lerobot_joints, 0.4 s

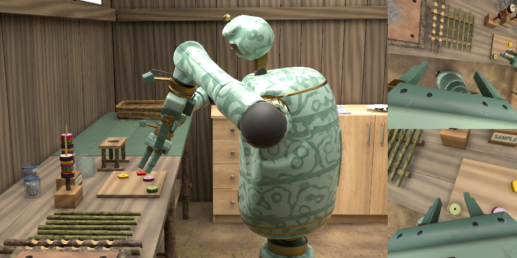R joints 97 60 -101 129 -143 66 30, 484 -179 107, 47 29 -84, 52 -85 0, 54. L joints -9 96 59 139 -99 105 22, 349 286 326, 37 -23 -90, -9 -97 22, 110. Torso joints 273. Base. Camera 180 1533 586, 7 -98 -19, -100 -7 -1
{"right_j1.pos": 96.6, "right_j2.pos": 59.7, "right_j3.pos": -100.7, "right_j4.pos": 129.2, "right_j5.pos": -142.9, "right_j6.pos": 65.9, "right_j7.pos": 30.5, "right_grip.pos": 49, "left_j1.pos": -9.1, "left_j2.pos": 96.0, "left_j3.pos": 58.9, "left_j4.pos": 139.0, "left_j5.pos": -99.4, "left_j6.pos": 105.0, "left_j7.pos": 22.1, "left_grip.pos": 100, "t1.pos": 272.8, "forward.pos": 0.0, "left.pos": 0.0, "turn_left.pos": 0.0}

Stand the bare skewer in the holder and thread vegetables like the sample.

{"right_j1.pos": 91.8, "right_j2.pos": 63.2, "right_j3.pos": -102.5, "right_j4.pos": 132.6, "right_j5.pos": -148.4, "right_j6.pos": 63.0, "right_j7.pos": 31.8, "right_grip.pos": 49, "left_j1.pos": -9.1, "left_j2.pos": 96.0, "left_j3.pos": 58.9, "left_j4.pos": 139.0, "left_j5.pos": -99.4, "left_j6.pos": 105.0, "left_j7.pos": 22.1, "left_grip.pos": 100, "t1.pos": 272.7, "forward.pos": 0.0, "left.pos": 0.0, "turn_left.pos": 0.0}
